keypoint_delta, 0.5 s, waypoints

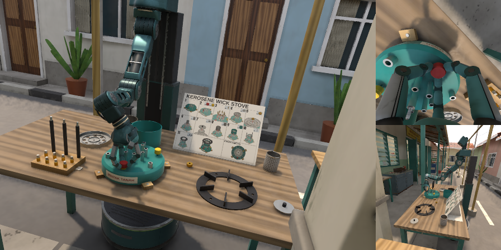R -186 512 843, -1 100 0, -100 -1 7, 26, tips 0 -22 151, 19 11 151, -18 11 151. Base. Camera 595, 4 36 93, 99 -12 0

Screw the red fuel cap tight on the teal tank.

R499499500470500475534500525t500511496i486492493m514492493 B500500500
